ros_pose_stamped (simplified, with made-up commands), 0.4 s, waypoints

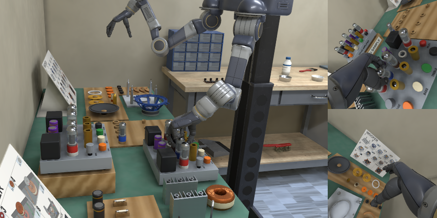R 541 -375 375, 0 0 -100, 100 0 0, 96, tips 15 -12 123, 21 106 124, 4 106 125, -13 107 122, -28 104 102. L 428 478 105, 2 -1 -100, -86 51 -2, 27, tips 15 -26 124, 25 -68 125, 5 -69 125, -11 -43 56, -22 -42 50. Base. Camera 774 1481 595, -25 -91 -33, -97 25 6
right_pose: {position: {x: 0.5410, y: -0.3754, z: 0.3750}, orientation: {x: 0.707, y: 0.707, z: -0.002, w: 0.000}}
right_gripper: {position: 0.0960}
right_thumb: {thumb_x: 0.0150, thumb_y: -0.0120, thumb_z: 0.1231}
right_index: {index_x: 0.0211, index_y: 0.1056, index_z: 0.1242}
right_middle: {middle_x: 0.0040, middle_y: 0.1063, middle_z: 0.1253}
right_ring: {ring_x: -0.0125, ring_y: 0.1067, ring_z: 0.1216}
right_little: {little_x: -0.0281, little_y: 0.1044, little_z: 0.1022}
left_pose: {position: {x: 0.4282, y: 0.4783, z: 0.1047}, orientation: {x: -0.495, y: 0.869, z: -0.008, w: 0.008}}
left_gripper: {position: 0.0270}
left_thumb: {thumb_x: 0.0148, thumb_y: -0.0264, thumb_z: 0.1242}
left_index: {index_x: 0.0246, index_y: -0.0683, index_z: 0.1254}
left_middle: {middle_x: 0.0052, middle_y: -0.0686, middle_z: 0.1247}
left_ring: {ring_x: -0.0105, ring_y: -0.0428, ring_z: 0.0556}
left_little: {little_x: -0.0220, little_y: -0.0417, little_z: 0.0504}
base: {forward: 0.0000, left: 0.0000, turn_left: 0.000}

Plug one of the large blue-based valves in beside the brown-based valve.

right_pose: {position: {x: 0.5406, y: -0.3757, z: 0.3751}, orientation: {x: 0.707, y: 0.707, z: -0.001, w: 0.000}}
right_thumb: {thumb_x: 0.0149, thumb_y: -0.0120, thumb_z: 0.1231}
left_pose: {position: {x: 0.4325, y: 0.4720, z: 0.1596}, orientation: {x: -0.501, y: 0.865, z: -0.008, w: 0.009}}
left_gripper: {position: 0.0405}
left_thumb: {thumb_x: 0.0148, thumb_y: -0.0191, thumb_z: 0.1241}
left_index: {index_x: 0.0236, index_y: -0.0743, index_z: 0.1254}
left_middle: {middle_x: 0.0062, middle_y: -0.0756, middle_z: 0.1247}
left_ring: {ring_x: -0.0105, ring_y: -0.0410, ring_z: 0.0615}
left_little: {little_x: -0.0215, little_y: -0.0400, little_z: 0.0553}
base: {forward: 0.0001, left: 0.0000, turn_left: 0.000}
